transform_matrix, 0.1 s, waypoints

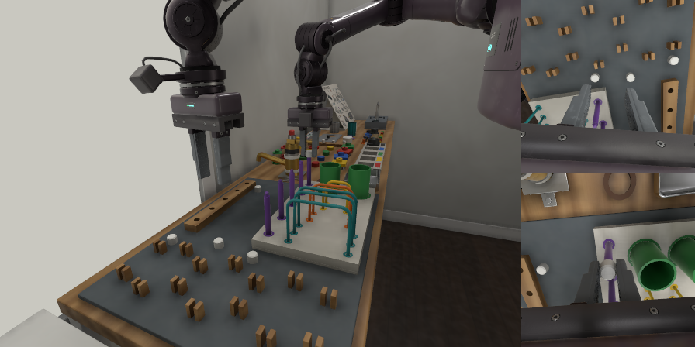R 462 -204 128, 1 0 -100, -100 -1 -1, 19. L 502 176 191, 0 0 -100, 97 -25 0, 40. Base. Camera 249 496 327, 44 -83 -33, -89 -45 -5
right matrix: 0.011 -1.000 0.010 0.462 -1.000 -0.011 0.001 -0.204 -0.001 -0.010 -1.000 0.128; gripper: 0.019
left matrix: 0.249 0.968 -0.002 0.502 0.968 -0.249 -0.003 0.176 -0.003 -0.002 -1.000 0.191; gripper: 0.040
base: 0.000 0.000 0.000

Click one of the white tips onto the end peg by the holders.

right matrix: 0.011 -1.000 -0.001 0.461 -1.000 -0.011 -0.002 -0.205 0.002 0.001 -1.000 0.126; gripper: 0.032
left matrix: 0.248 0.969 -0.006 0.503 0.969 -0.248 -0.012 0.176 -0.013 -0.003 -1.000 0.191
